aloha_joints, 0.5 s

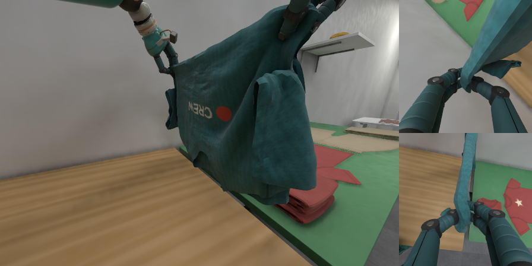R joints 87 56 -41 119 84 -83 114, 445 -41 384, 45 46 -76, 81 -57 14, 0, tips 0 -9 146, 12 5 147, -12 4 148. L joints 97 58 -68 63 -99 55 -166, 738 274 384, 75 -14 -65, -62 21 -76, 0, tips 0 8 145, 12 -5 148, -12 -5 147. Torso joints 488. Base. Head 15 15. Camera 199 24 294, 93 25 -26, 26 -97 0
[1.686, 1.020, -1.183, 1.094, -1.726, 0.969, -2.902, 0.00, 0.000, 0.008, 0.145, 0.012, -0.005, 0.148, -0.012, -0.005, 0.147, 1.524, 0.977, -0.709, 2.073, 1.458, -1.442, 1.998, 0.00, 0.000, -0.009, 0.146, 0.012, 0.005, 0.147, -0.012, 0.004, 0.148, 0.488, 0.000, 0.000, 0.000, 0.262, 0.262]

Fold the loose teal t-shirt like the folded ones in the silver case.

[1.623, 1.061, -1.213, 1.170, -1.767, 0.938, -2.898, 0.00, 0.000, -0.021, 0.126, 0.012, 0.023, 0.132, -0.012, 0.020, 0.133, 1.466, 0.969, -0.772, 2.188, 1.357, -1.395, 2.101, 0.00, 0.000, 0.023, 0.125, 0.012, -0.019, 0.132, -0.012, -0.022, 0.132, 0.487, 0.000, 0.000, 0.000, 0.262, 0.262]
